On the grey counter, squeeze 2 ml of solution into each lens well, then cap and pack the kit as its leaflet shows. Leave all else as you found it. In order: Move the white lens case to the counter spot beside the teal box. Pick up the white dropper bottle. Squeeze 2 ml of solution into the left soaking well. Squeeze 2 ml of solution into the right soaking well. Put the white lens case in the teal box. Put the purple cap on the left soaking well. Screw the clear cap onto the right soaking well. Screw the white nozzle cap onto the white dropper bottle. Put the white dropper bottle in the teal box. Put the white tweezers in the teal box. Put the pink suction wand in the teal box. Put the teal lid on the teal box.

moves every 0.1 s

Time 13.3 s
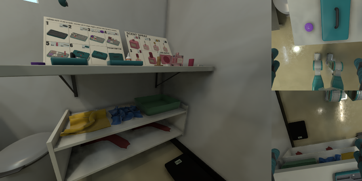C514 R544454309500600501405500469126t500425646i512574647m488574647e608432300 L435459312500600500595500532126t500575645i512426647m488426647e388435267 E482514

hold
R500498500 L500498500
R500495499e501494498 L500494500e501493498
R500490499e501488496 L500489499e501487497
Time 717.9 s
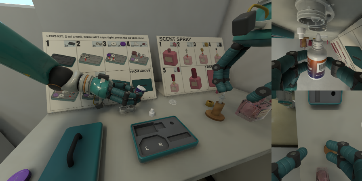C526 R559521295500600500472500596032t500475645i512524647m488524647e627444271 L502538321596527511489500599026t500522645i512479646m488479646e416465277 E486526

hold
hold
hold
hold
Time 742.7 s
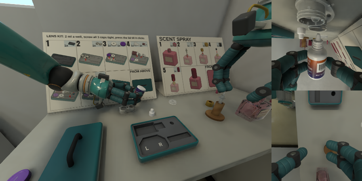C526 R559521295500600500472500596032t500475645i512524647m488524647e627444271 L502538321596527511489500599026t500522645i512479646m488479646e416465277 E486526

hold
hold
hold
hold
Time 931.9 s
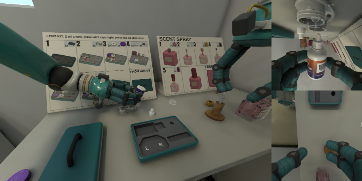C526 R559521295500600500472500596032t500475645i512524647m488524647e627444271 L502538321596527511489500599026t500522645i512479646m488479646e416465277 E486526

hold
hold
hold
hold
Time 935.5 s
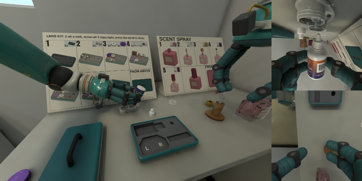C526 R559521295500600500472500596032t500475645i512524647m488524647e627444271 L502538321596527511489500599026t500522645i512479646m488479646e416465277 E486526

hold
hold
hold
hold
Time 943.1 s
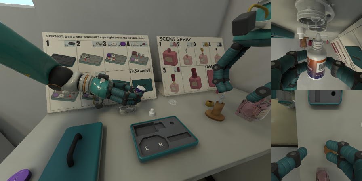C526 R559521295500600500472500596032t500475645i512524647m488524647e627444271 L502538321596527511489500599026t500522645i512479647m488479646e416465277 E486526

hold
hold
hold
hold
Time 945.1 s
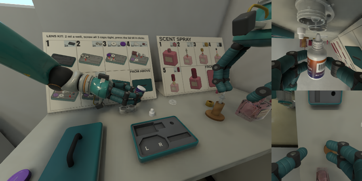C526 R559521295500600500472500596032t500475645i512524647m488524647e627444271 L502538321596527511489500599026t500522645i512479647m488479647e416465277 E486526

hold
hold
hold
hold
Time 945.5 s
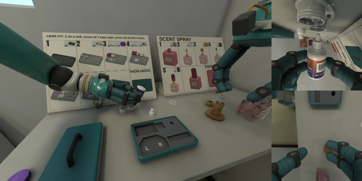C526 R559521295500600500472500596032t500475645i512524647m488524647e627444271 L502538321596527511489500599026t500522645i512479647m488479647e416465277 E486526

hold
hold
hold
hold
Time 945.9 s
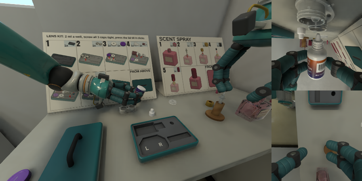C526 R559521295500600500472500596032t500475645i512524647m488524647e627444271 L502538321596527511489500599026t500522645i512479647m488479647e416465277 E486526

hold
hold
hold
hold
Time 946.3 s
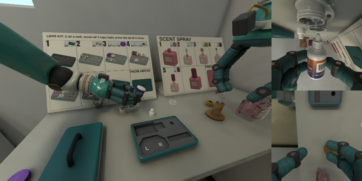C526 R559521295500600500472500596032t500475645i512524647m488524647e627444271 L502538321596527511489500599026t500522645i512479647m488479647e416465277 E486526

hold
hold
hold
hold
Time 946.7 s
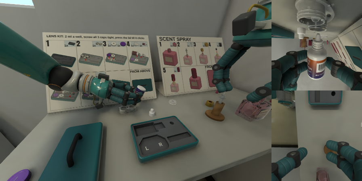C526 R559521295500600500472500596032t500475645i512524647m488524647e627444271 L502538321596527511489500599026t500522645i512479647m488479647e416465277 E486526

hold
hold
hold
hold
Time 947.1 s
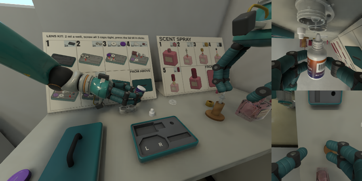C526 R559521295500600500472500596032t500475645i512524647m488524647e627444271 L502538321596527511489500599026t500522645i512479647m488479647e416465277 E486526

hold
hold
hold
hold
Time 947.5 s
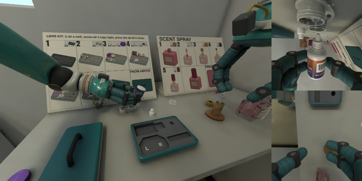C526 R559521295500600500472500596032t500475645i512524647m488524647e627444271 L502538321596527511489500599026t500522645i512479647m488479647e416465277 E486526

hold
hold
hold
hold
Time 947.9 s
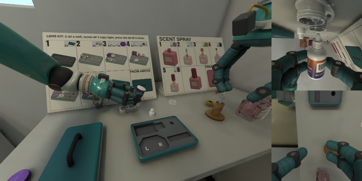C526 R559521295500600500472500596032t500475645i512524647m488524647e627444271 L502538321596527511489500599026t500522645i512479647m488479647e416465277 E486526

hold
hold
hold
hold
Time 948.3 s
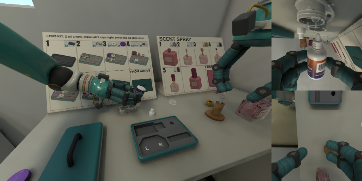C526 R559521295500600500472500596032t500475645i512524647m488524647e627444271 L502538321596527511489500599026t500522645i512479647m488479647e416465277 E486526

hold
hold
hold
hold
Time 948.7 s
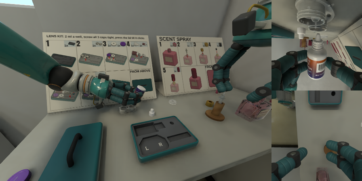C526 R559521295500600500472500596032t500475645i512524647m488524647e627444271 L502538321596527511489500599026t500522645i512479647m488479647e416465277 E486526

hold
hold
hold
hold
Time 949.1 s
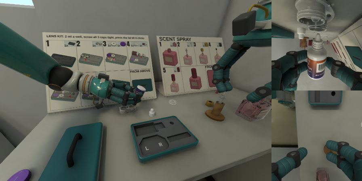C526 R559521295500600500472500596032t500475645i512524647m488524647e627444271 L502538321596527511489500599026t500522645i512479647m488479647e416465277 E486526

hold
hold
hold
hold
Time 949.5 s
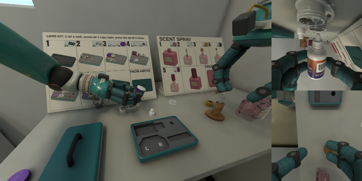C526 R559521295500600500472500596032t500475645i512524647m488524647e627444271 L502538321596527511489500599026t500522645i512479647m488479647e416465277 E486526

hold
hold
hold
hold
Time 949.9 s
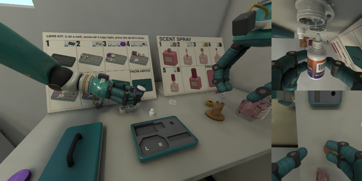C526 R559521295500600500472500596032t500475645i512524647m488524647e627444271 L502538321596527511489500599026t500522645i512479647m488479647e416465277 E486526

hold
Li500511496m500510497
hold
hold
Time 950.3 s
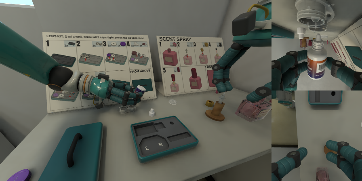C526 R559521295500600500472500596032t500475645i512524647m488524647e627444271 L502538321596527511489500599026t500522645i512479646m488479647e416465277 E486526

hold
hold
hold
hold
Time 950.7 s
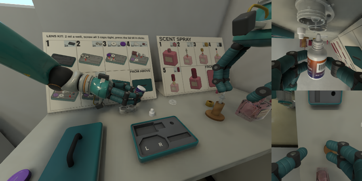C526 R559521295500600500472500596032t500475645i512524647m488524647e627444271 L502538321596527511489500599026t500522645i512479646m488479647e416465277 E486526

hold
hold
hold
hold
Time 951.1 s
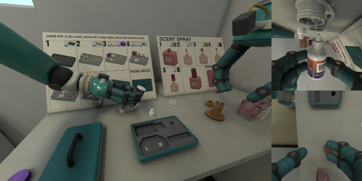C526 R559521295500600500472500596032t500475645i512524647m488524647e627444271 L502538321596527511489500599026t500522645i512479646m488479647e416465277 E486526

hold
hold
hold
hold
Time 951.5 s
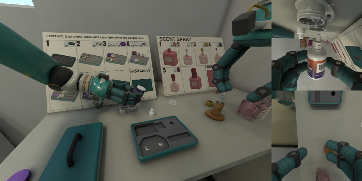C526 R559521295500600500472500596032t500475645i512524647m488524647e627444271 L502538321596527511489500599026t500522645i512479646m488479647e416465277 E486526

hold
hold
hold
hold
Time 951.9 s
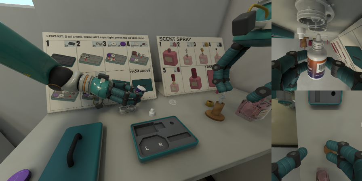C526 R559521295500600500472500596032t500475645i512524647m488524647e627444271 L502538321596527511489500599026t500522645i512479646m488479647e416465277 E486526

hold
hold
hold
hold
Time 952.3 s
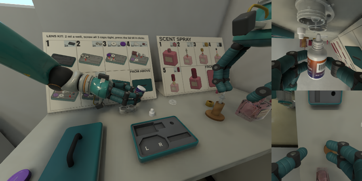C526 R559521295500600500472500596032t500475645i512524647m488524647e627444271 L502538321596527511489500599026t500522645i512479646m488479647e416465277 E486526

hold
hold
hold
hold
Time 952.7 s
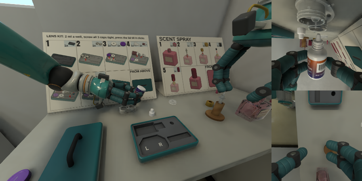C526 R559521295500600500472500596032t500475645i512524647m488524647e627444271 L502538321596527511489500599026t500522645i512479646m488479647e416465277 E486526

hold
hold
hold
hold
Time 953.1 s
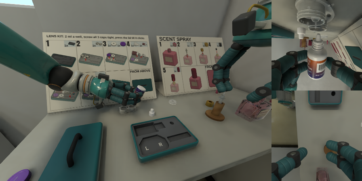C526 R559521295500600500472500596032t500475645i512524647m488524647e627444271 L502538321596527511489500599026t500522645i512479646m488479647e416465277 E486526

hold
hold
hold
hold
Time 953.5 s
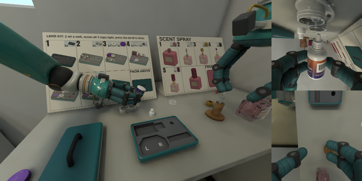C526 R559521295500600500472500596032t500475645i512524647m488524647e627444271 L502538321596527511489500599026t500522645i512479646m488479647e416465277 E486526

hold
hold
hold
hold
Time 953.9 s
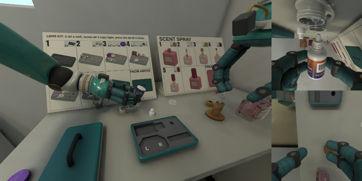C526 R559521295500600500472500596032t500475645i512524647m488524647e627444271 L502538321596527511489500599026t500522645i512479646m488479647e416465277 E486526

hold
hold
hold
hold
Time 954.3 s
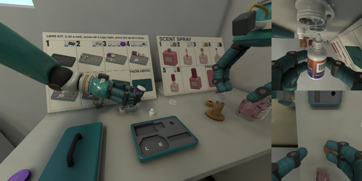C526 R559521295500600500472500596032t500475645i512524647m488524647e627444271 L502538321596527511489500599026t500522645i512479646m488479647e416465277 E486526

hold
hold
hold
hold
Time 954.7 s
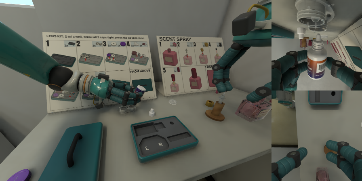C526 R559521295500600500472500596032t500475645i512524647m488524647e627444271 L502538321596527511489500599026t500522645i512479646m488479647e416465277 E486526

hold
hold
hold
hold
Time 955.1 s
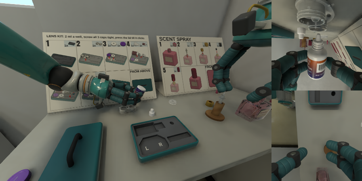C526 R559521295500600500472500596032t500475645i512524647m488524647e627444271 L502538321596527511489500599026t500522645i512479646m488479647e416465277 E486526

hold
hold
hold
hold
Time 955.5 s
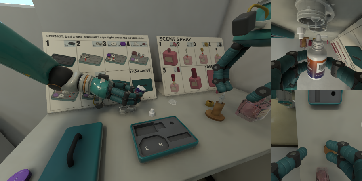C526 R559521295500600500472500596032t500475645i512524647m488524647e627444271 L502538321596527511489500599026t500522645i512479646m488479647e416465277 E486526

hold
hold
hold
hold
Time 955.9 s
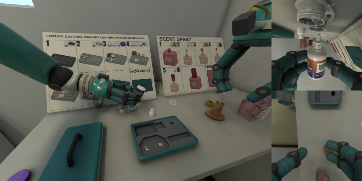C526 R559521295500600500472500596032t500475645i512524647m488524647e627444271 L502538321596527511489500599026t500522645i512479646m488479647e416465277 E486526

hold
Li500510497m500511496
hold
hold
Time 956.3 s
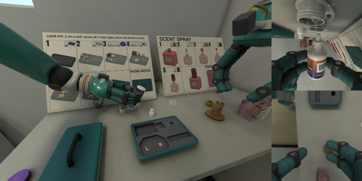C526 R559521295500600500472500596032t500475645i512524647m488524647e627444271 L502538321596527511489500599026t500522645i512479646m488479646e416465277 E486526

hold
hold
hold
hold
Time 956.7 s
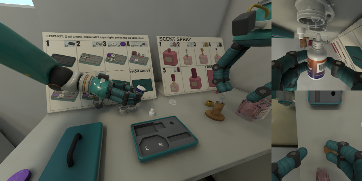C526 R559521295500600500472500596032t500475645i512524647m488524647e627444271 L502538321596527511489500599026t500522645i512479646m488479646e416465277 E486526

hold
hold
hold
hold
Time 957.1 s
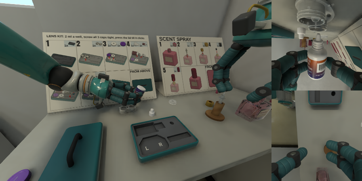C526 R559521295500600500472500596032t500475645i512524647m488524647e627444271 L502538321596527511489500599026t500522645i512479646m488479646e416465277 E486526

hold
hold
hold
hold
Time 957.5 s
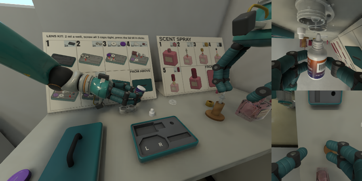C526 R559521295500600500472500596032t500475645i512524647m488524647e627444271 L502538321596527511489500599026t500522645i512479646m488479646e416465277 E486526

hold
hold
hold
hold
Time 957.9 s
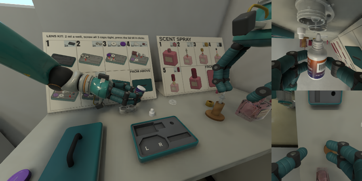C526 R559521295500600500472500596032t500475645i512524647m488524647e627444271 L502538321596527511489500599026t500522645i512479646m488479646e416465277 E486526

hold
hold
hold
hold
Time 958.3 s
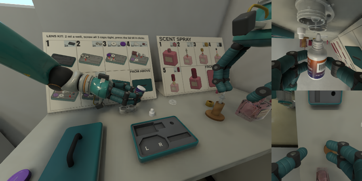C526 R559521295500600500472500596032t500475645i512524647m488524647e627444271 L502538321596527511489500599026t500522645i512479646m488479646e416465277 E486526

hold
hold
hold
hold
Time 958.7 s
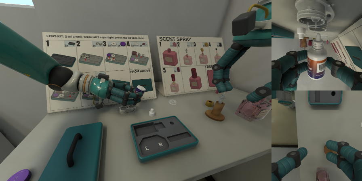C526 R559521295500600500472500596032t500475645i512524647m488524647e627444271 L502538321596527511489500599026t500522645i512479646m488479646e416465277 E486526

hold
hold
hold
hold
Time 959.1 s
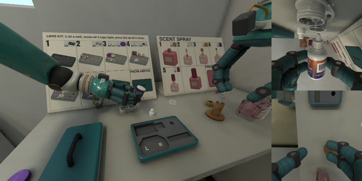C526 R559521295500600500472500596032t500475645i512524647m488524647e627444271 L502538321596527511489500599026t500522645i512479646m488479646e416465277 E486526

hold
hold
hold
hold
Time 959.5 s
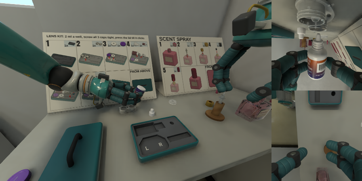C526 R559521295500600500472500596032t500475645i512524647m488524647e627444271 L502538321596527511489500599026t500522645i512479646m488479646e416465277 E486526

hold
hold
hold
hold
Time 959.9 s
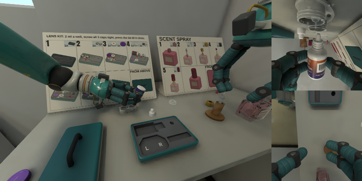C526 R559521295500600500472500596032t500475645i512524647m488524647e627444271 L502538321596527511489500599026t500522645i512479646m488479646e416465277 E486526

hold
hold
hold
hold
